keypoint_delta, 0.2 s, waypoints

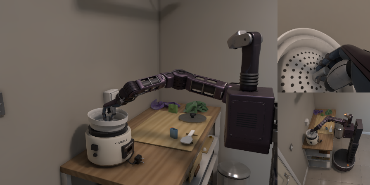R -160 384 1103, -17 98 5, -88 -17 44, 8, tips 13 29 104, 22 48 105, 4 51 105, -8 36 47, -18 35 43. Base. Camera 588, -1 22 97, 100 3 0

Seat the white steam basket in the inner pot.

R490520505512500493525507486t505524489i496486494m501487494r500500500l501499501 B500500500
